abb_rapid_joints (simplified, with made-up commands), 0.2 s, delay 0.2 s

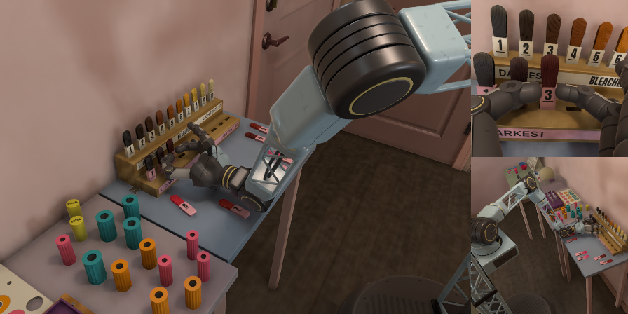R joints -31 88 -28 95 47 -67 107, 876 -54 870, 92 -39 -5, -38 -92 8, 15, tips 0 -21 158, 30 95 176, 0 17 161, -30 97 176. Torso joints 677. Camera 582 703 1464, 13 -79 -60, -98 -19 5
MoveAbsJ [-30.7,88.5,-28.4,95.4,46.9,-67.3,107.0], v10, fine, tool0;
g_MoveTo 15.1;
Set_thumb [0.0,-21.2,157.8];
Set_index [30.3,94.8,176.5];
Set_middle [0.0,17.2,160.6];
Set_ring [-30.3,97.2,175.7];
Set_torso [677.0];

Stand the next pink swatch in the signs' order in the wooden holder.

MoveAbsJ [-30.6,89.0,-28.3,94.9,47.1,-67.3,106.5], v10, fine, tool0;
g_MoveTo 0.2;
Set_thumb [0.0,-16.7,155.8];
Set_index [30.3,94.4,176.6];
Set_middle [0.0,9.0,156.9];
Set_ring [-30.3,96.8,175.9];
